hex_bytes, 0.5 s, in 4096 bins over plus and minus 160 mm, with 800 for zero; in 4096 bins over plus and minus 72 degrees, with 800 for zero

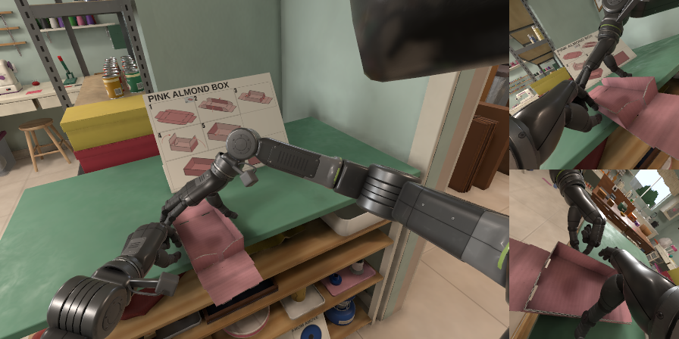R -160 434 474, -14 99 -4, -94 -14 -31, 96, tips 15 -36 106, 21 123 113, 4 123 115, -12 124 111, -28 118 91. L -198 435 404, 20 83 53, 5 53 -85, 0, tips 15 -35 124, 16 -58 125, 6 -43 74, -10 -40 66, -21 -39 60. Camera 1319, -4 52 85, 100 7 0

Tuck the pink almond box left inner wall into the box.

8357F284E86C8107AC0007FF8328247FF7B18298017C681C80178784F7FE7A484E7AD86977C800800800E617FE8577FF7FC79A7FF800800800800800800800800800
